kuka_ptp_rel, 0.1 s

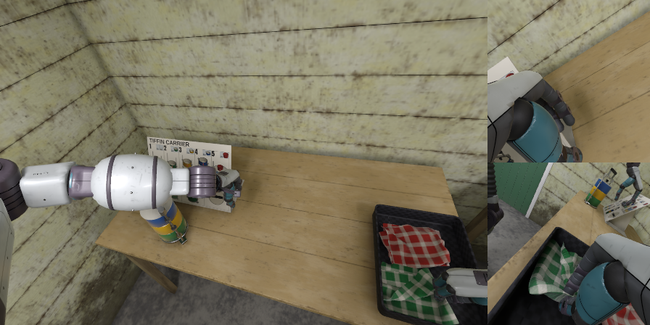R joints 91 79 -119 95 144 -48 -107, 464 -446 47, 1 15 -99, 9 99 15, 0, tips 22 48 152, 25 68 154, 9 56 79. L joints 103 54 -115 116 39 -57 83, 654 202 167, -1 0 -100, -100 2 1, 36, tips 21 -30 153, 30 -86 155, 6 -86 154. Torso joints 543. Base. Camera 176 -51 858, 67 26 -70, 22 -96 -15

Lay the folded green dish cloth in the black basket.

R: PTP_REL {A1 -0.55, A2 0.14, A3 0.28, A4 -0.74, A5 0.41, A6 -0.52, A7 -0.89}
L: GRIP(35.3)
